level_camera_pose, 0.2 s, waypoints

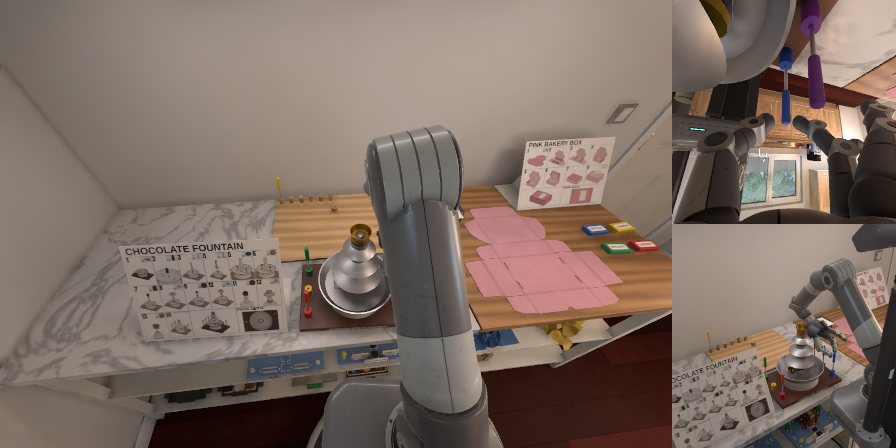R 211 615 385, 30 70 -65, 91 0 42, 24, tips 0 -25 175, 30 106 171, 0 22 178, -30 107 170. Base. Camera 782, 0 71 70, 100 0 0
R553654346530570435591500542024t500500500i500500500m500500500r500500500 B500500500

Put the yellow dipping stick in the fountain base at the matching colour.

R551648352530570435591500542026t500498500i500517488m500502500r500515489
